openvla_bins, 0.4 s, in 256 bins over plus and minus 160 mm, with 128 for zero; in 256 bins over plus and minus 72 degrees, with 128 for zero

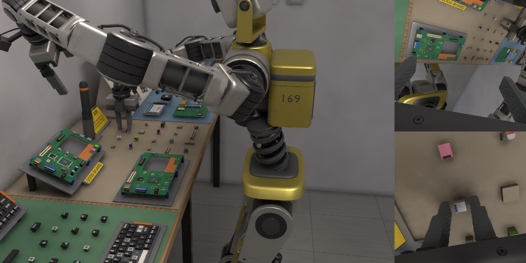R -271 -18 1744, 2 91 41, 99 5 -16, 26. L -319 -147 1131, 20 54 81, -2 -83 56, 110. Base. Camera 1569, -2 -91 -41

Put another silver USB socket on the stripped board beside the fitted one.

128 122 125 128 128 128 0 128 128 128 128 128 128 255 128 128 128
